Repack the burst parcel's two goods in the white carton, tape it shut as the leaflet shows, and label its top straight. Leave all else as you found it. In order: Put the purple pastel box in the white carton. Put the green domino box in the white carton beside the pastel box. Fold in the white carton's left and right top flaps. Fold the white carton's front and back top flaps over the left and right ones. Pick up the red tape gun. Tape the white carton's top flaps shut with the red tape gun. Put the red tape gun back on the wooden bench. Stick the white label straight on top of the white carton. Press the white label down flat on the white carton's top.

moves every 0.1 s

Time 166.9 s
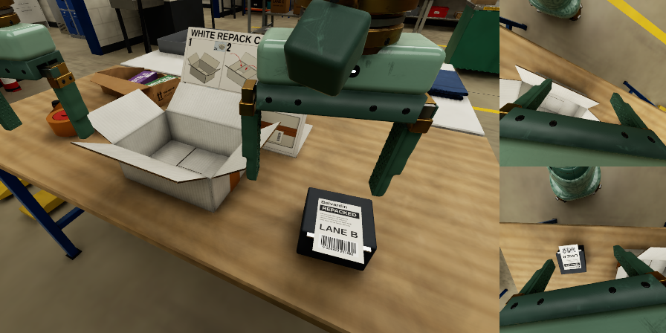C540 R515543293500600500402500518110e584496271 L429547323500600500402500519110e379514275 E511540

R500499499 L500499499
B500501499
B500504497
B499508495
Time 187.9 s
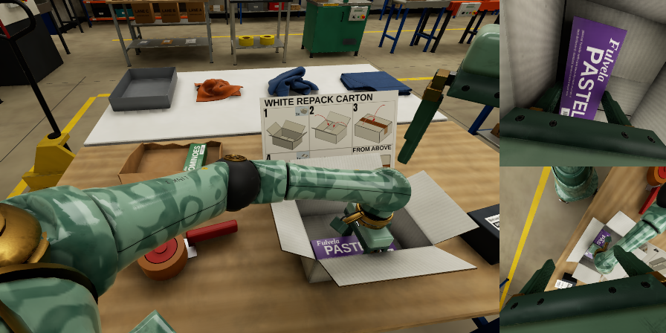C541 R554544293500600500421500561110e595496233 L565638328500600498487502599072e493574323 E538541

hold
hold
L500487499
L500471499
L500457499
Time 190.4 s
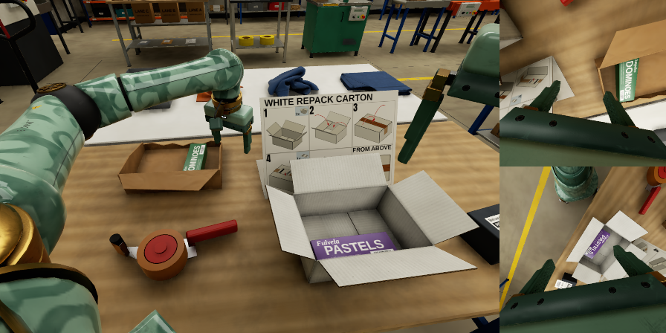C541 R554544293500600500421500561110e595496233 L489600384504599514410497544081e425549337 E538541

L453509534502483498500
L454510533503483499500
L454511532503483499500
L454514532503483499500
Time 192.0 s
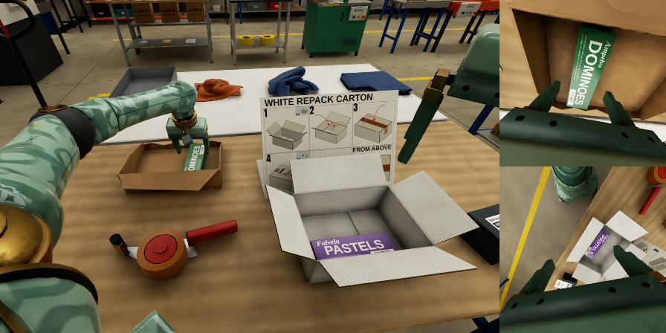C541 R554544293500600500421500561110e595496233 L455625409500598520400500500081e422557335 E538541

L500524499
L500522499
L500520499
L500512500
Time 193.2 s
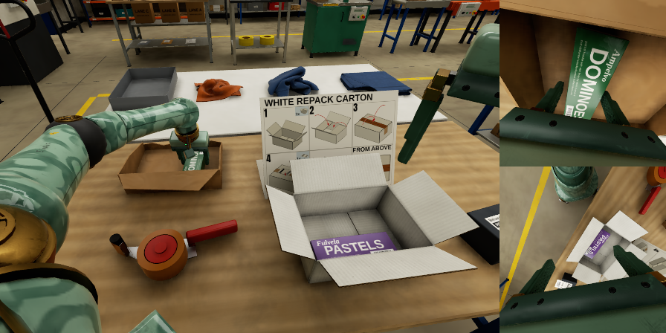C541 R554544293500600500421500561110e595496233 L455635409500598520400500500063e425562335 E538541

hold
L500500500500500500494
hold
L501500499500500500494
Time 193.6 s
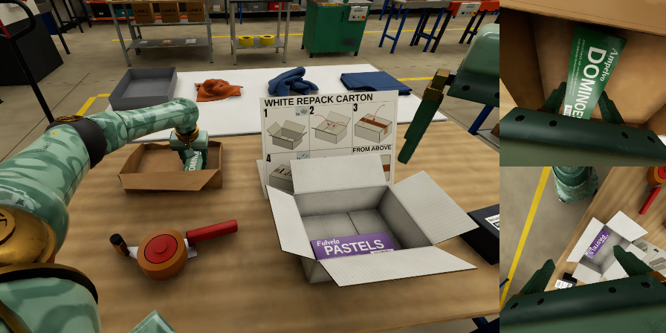C541 R554544293500600500421500561110e595496233 L455635410500598520400500500058e425562335 E538541

hold
hold
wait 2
L501485501
L501470502
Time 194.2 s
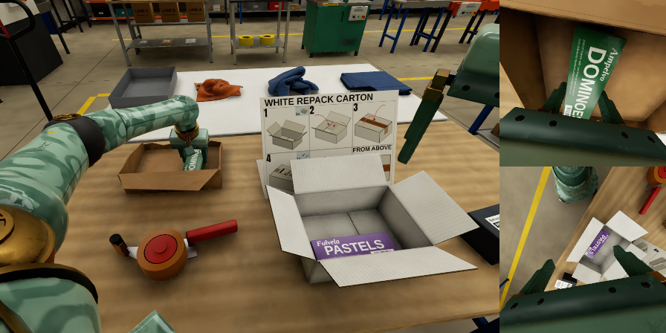C541 R554544293500600500421500561110e595496233 L455631410500598520400500500057e425561335 E538541

L499457503
L500451501
L502450498
L506453493501501500500
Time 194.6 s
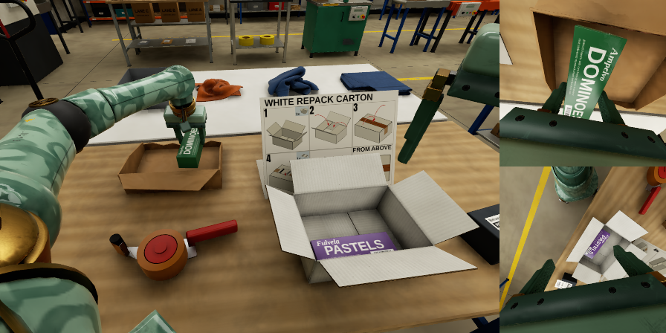C541 R554544293500600500421500561110e595496233 L456612409500598520400500501057e421554335 E538541

L516462481500505500500
L526472469500509499500
L533479461500511499500e486490494
L536482457500512500500e489491495
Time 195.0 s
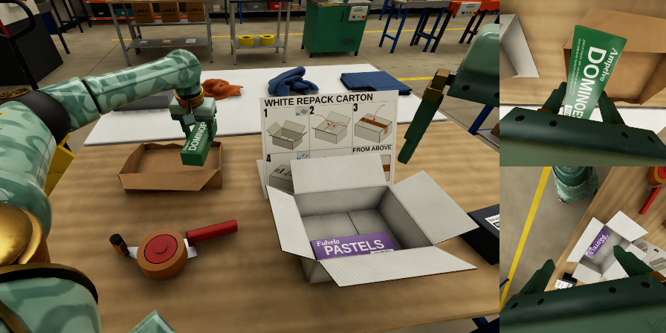C541 R554544293500600500421500561110e595496233 L467601396503598521401500514057e415550333 E538541

L538484456500513500500e497495499
L540485457499513500500e503497502
L541486458499513499500e507497504
L542487459500513499500
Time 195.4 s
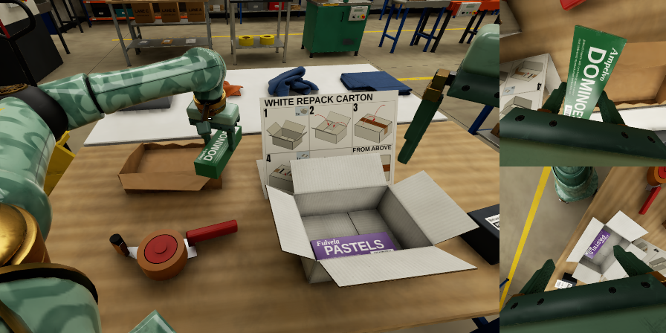C541 R554544293500600500421500561110e595496233 L484596377507598519405500533057e415548333 E538541

L543488459500514500500
L544489460499514500500
L546490461499514499500
L548491463500515499500
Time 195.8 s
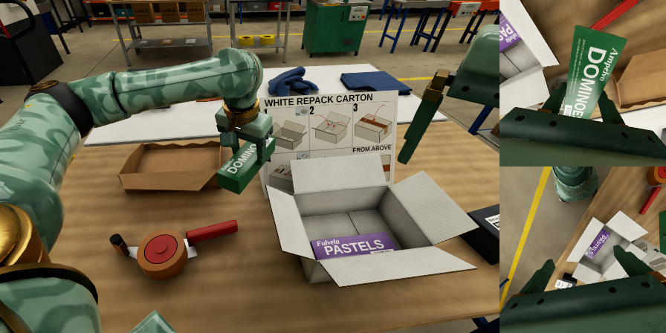C541 R554544293500600500421500561110e595496233 L503592361511598517414500552057e424548337 E538541

L548492465500516500500
L549494466500516500500
L550496469500517499500
L552497471500519499500
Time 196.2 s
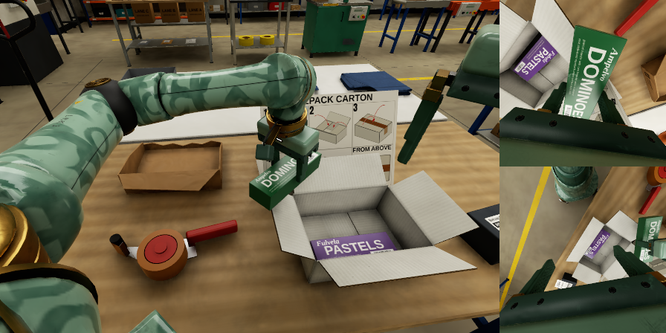C541 R554544293500600500421500561110e595496233 L524591347515598514430500572057e442549342 E538541

L553499476500520499500
L555502481500521499500
L555506489500524500500
L554510499500526500500
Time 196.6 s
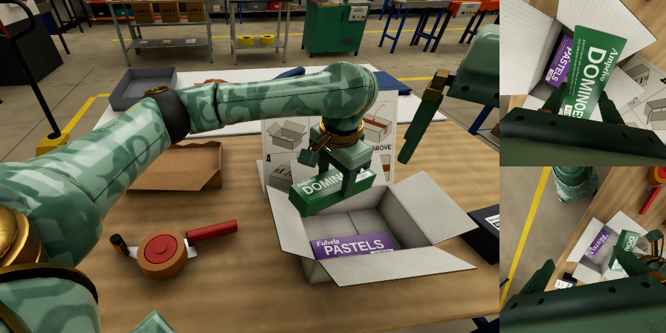C541 R554544293500600500421500561110e595496233 L545592340518598509454500589057e464552341 E538541

L549515513500527499500
L539517522500526499500
L521511517500516499500
L506503507501505499500
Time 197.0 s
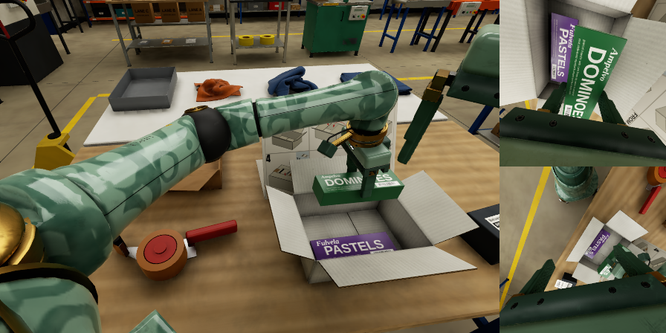C541 R554544293500600500421500561110e594496233 L562599347520598501488501599057e480558335 E538541

hold
hold
hold
hold
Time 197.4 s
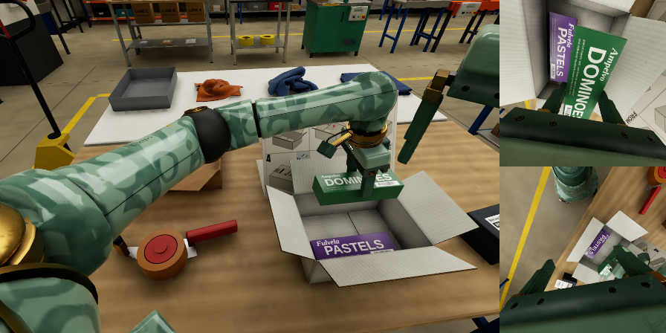C541 R554544293500600500421500561110e595496233 L562599347520598502488500599057e480558335 E538541

L499515499500500500490
L500532499
L500540499
L500539499
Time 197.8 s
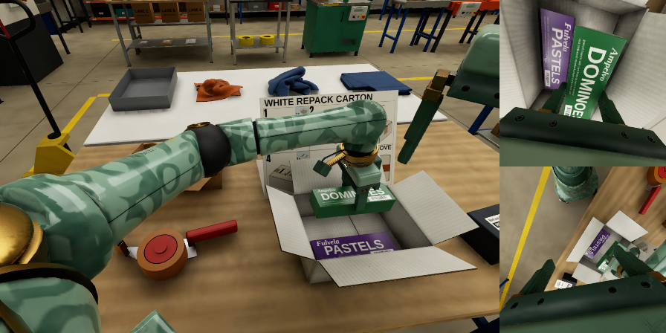C541 R554544293500600500421500561110e595496233 L563613347520598502488501599057e480564333 E538541

L500538498
L500536498
L499530499
L499524499
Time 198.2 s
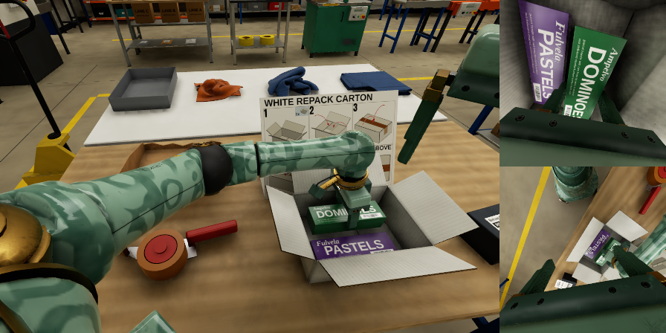C541 R554544293500600500421500561110e595496233 L563628347520598502488501599057e481572330 E538541

L500518499
L500514499500500500510
L499507500500500500507
hold
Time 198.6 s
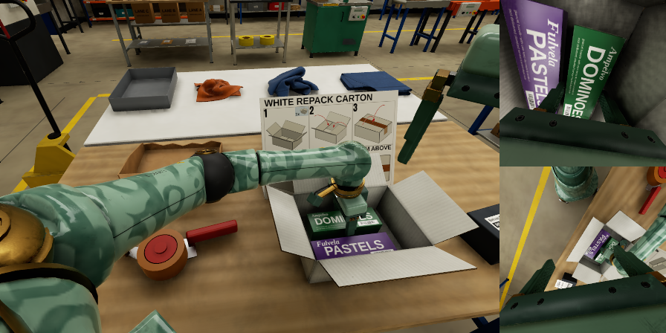C541 R554544293500600500421500561110e595496233 L563633347521598502488501599064e481575329 E538541

L499500499
hold
hold
hold
L500484500
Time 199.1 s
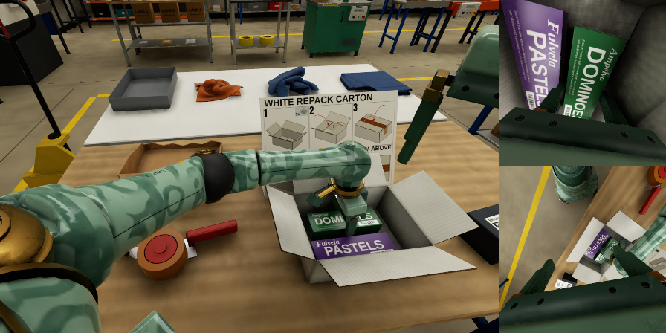C541 R554544293500600500421500561110e595496233 L563634347521598502488501599064e481575329 E538541

L500468500
L500456500
L500451499
L501447500
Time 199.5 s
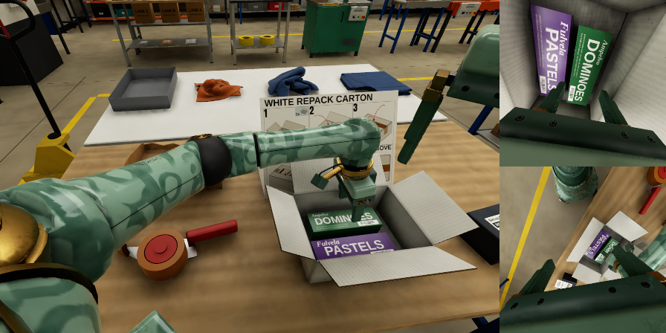C541 R554544293500600500421500561110e595496233 L563616347521598502488500599064e480568332 E538541

L501449500
L500467500
hold
hold
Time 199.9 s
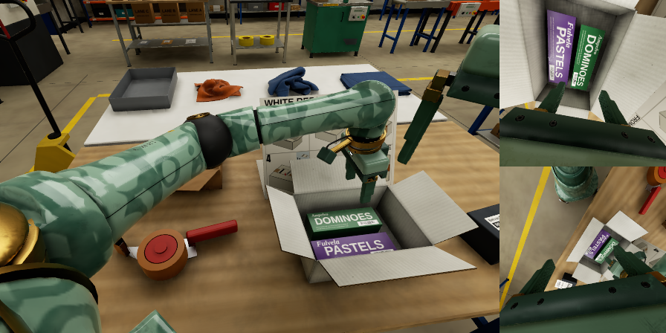C541 R554544293500600500421500561110e595496233 L563602347520598502488500599064e481560335 E538541

L500500499
L497498501
L483489513
L467481525
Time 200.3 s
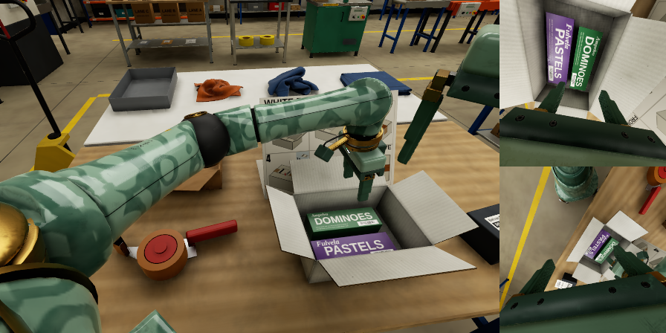C541 R554544293500600500421500561110e595496233 L562602348520598502488501599064e478560336 E538541

L459477531
L461479530
L477486518
L492495505
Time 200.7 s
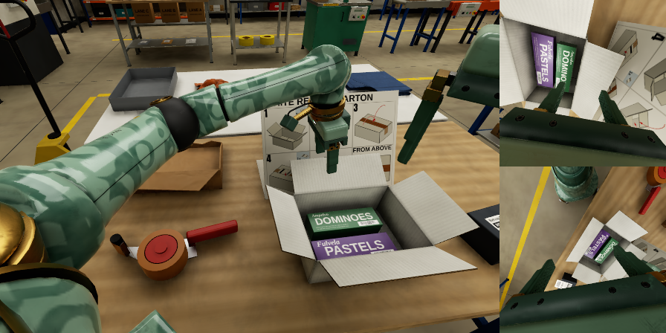C541 R554544293500600500421500561110e595496233 L546592360521598502488501599064e467556340 E538541

hold
hold
hold
hold
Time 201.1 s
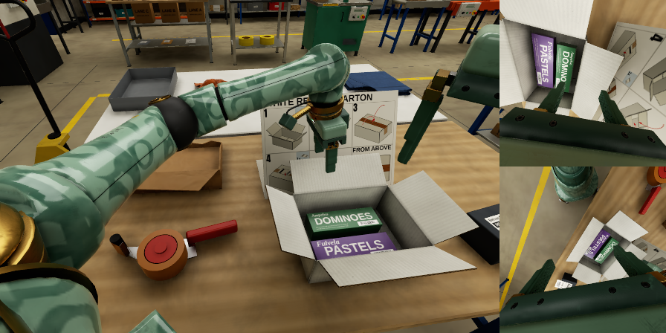C541 R554544293500600500421500561110e595496233 L545592360520598502488501599064e466555340 E538541

hold
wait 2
R499500500
R497500500500501501500
R495501501500502504500
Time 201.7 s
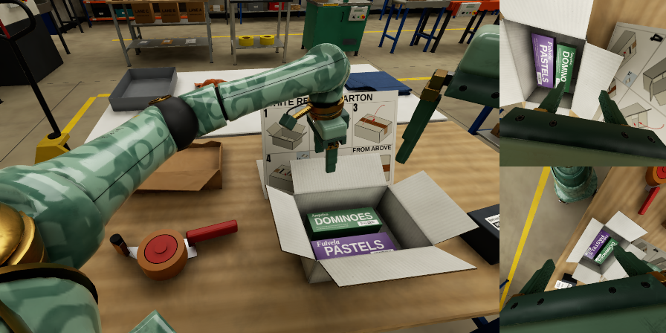C541 R553544293499600500421499562110e595496233 L545592360520598502488500599064e466555340 E538541

R492502502500503507500e502503500
R488503503500505509500e502503500
R483503505501508512500e504505501
R479502506500510516500e506507501
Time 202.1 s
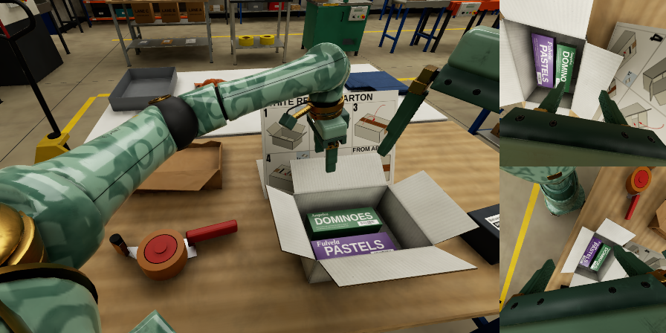C541 R547545295483599501429487569110e596498234 L545592360520598502488500599064e466555340 E538541

R477501507499511519500e506508501
R474498510499514521500e507510501
R471494513497517524500e508512501
R470489515495520528500e508513502
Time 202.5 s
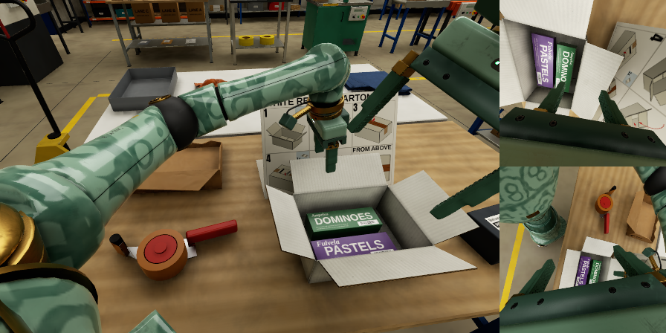C541 R536544300452588504454470583110e598502235 L545592360520598502488500599064e466555340 E538541

R471484519493523531500e509514501
R475479523491526533500e510516501
R480473529488529536500e510516501
R487469534484531539500e510518501
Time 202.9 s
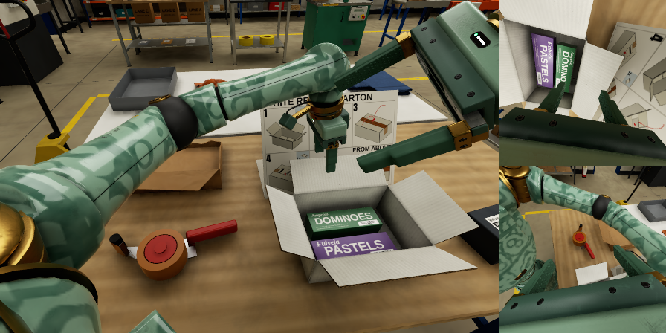C541 R525534311419556519506476597110e602508235 L545592360520598502488500599064e466555340 E538541

R498467540480533541500e510518500
R511468545477534543500e510520500
R525472549474535544500e510521500
R538480551470536546500e510522499
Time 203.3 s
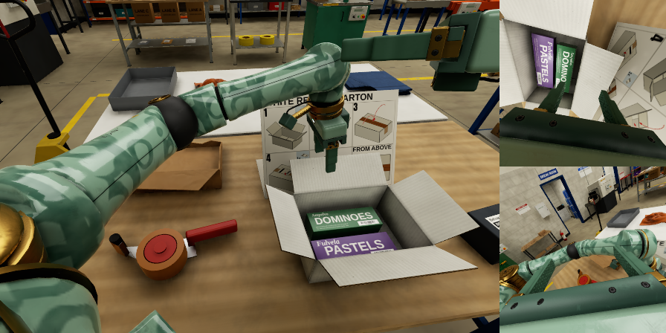C541 R532521331415514550552532579110e605516236 L545592360520598502488500599064e466555340 E538541

R551490551468536548500e510521498
R563505549467536549500e509522499 L499500499
R570517545467536548500
R575527540469536546500
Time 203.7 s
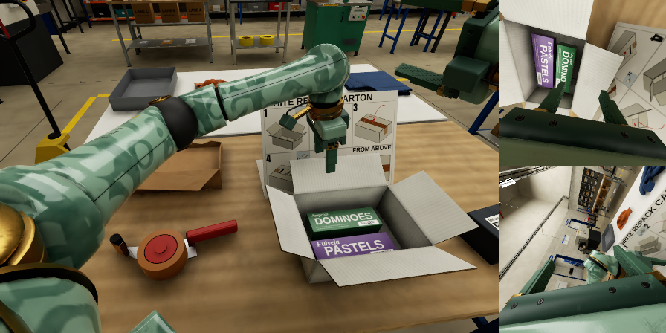C541 R559524352449499586532593520110e609524236 L545592360520598502488500599064e466555340 E538541

R576533533471537542500
R574541523472537538500e500512504
R568549511472535536500e500513504
R558556499472533534500e500513503
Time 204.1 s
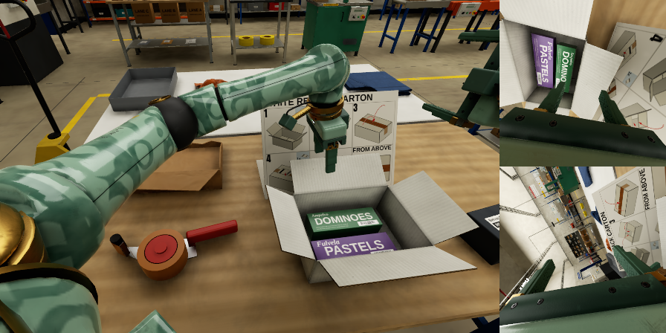C541 R589543361493523597474593476110e609529237 L545593360520598502488500599064e466555340 E538541

R547560489472531532500e499511504
R537559481472528529500e498508505
R528552475473525525500e498507504
R521545471475521521500e499507502
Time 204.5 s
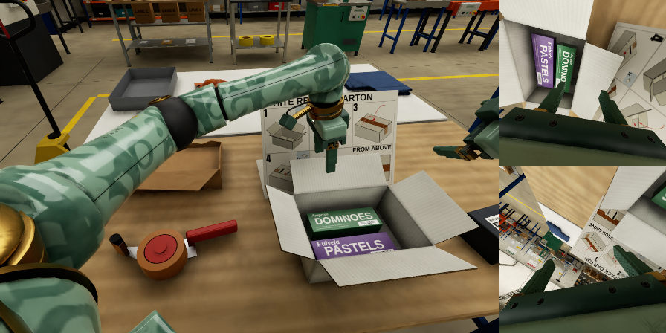C541 R605567353511562578428559463110e609533238 L545592360520598502488501599064e466555340 E538541

R515538470477517518500e499506502
R509531470479514516500e498504504
R504526471480511514500e498505503
R501521473482509512500e498505502
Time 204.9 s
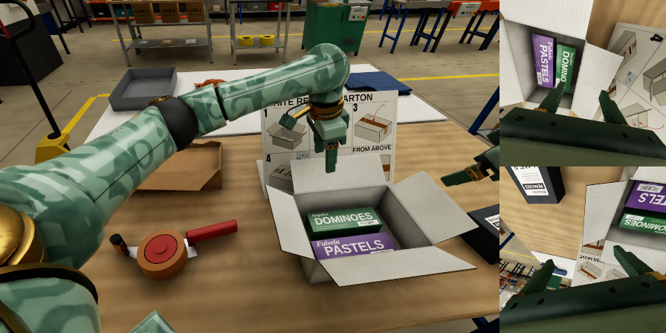C541 R609581341506584553411529466110e609536238 L545592360520598502488501599064e466555340 E538541

R498517476485506510500e499504502
R497512479487504509500e499503500
R497509482490504508500
R496506487492503506500
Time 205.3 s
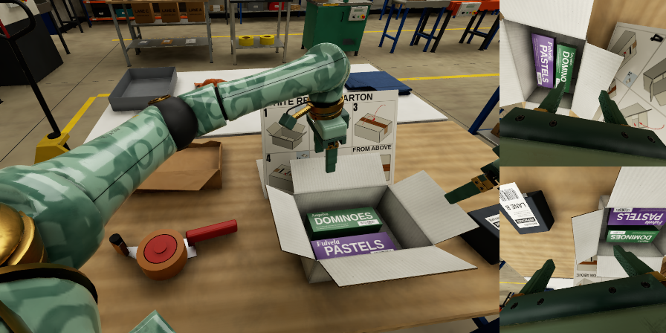C541 R608586332498593538406511468110e609538239 L545592360520598502488501599064e466555340 E538541

R497503491495501504500
R498501495497500502500
hold
hold
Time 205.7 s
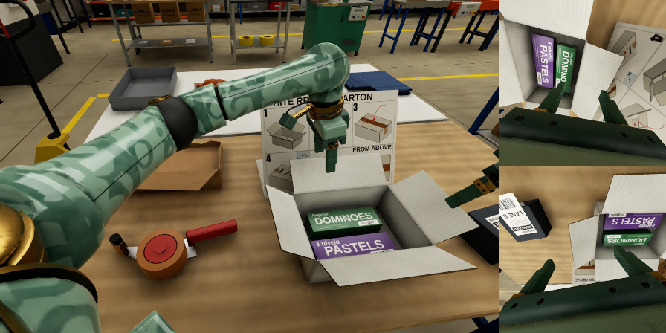C541 R607587331495594534405507468110e609538239 L545592360520598502488500599064e466555340 E538541

R500499499
hold
R500503499 L497500497500500500471
R500523499 L481503487500500499500
R499541498 L464506476500500499466
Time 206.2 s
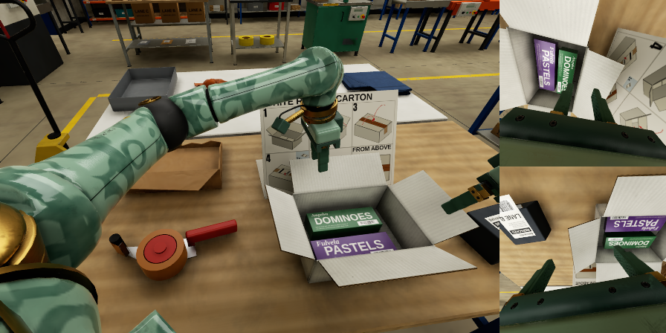C541 R607594330495594534405507468110e609540239 L540593357521598502488500599022e461556341 E538541

R498531498500500499500 L456507471500500499500
R499510499 L455507470500500499487
L455506469
L455507469499500499495
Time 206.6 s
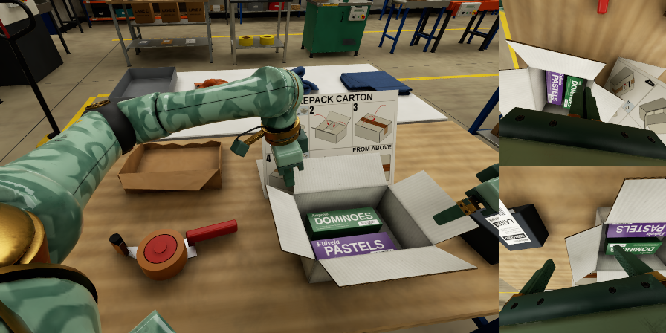C541 R607599330496594534405508468110e609544239 L520597344523597503488500599000e439558340 E538541

L455508469
L458507471499500499500
L474503481
hold
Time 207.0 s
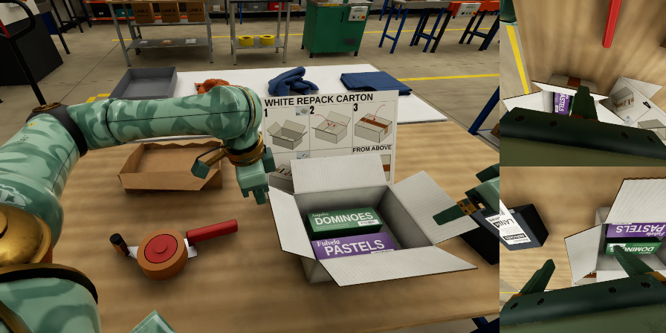C541 R607599330496594534405508468110e609544239 L507599334524597503488500599000e422556335 E538541

L499500499
hold
R499500500 L499502500
R494505505 L499513500501500498500
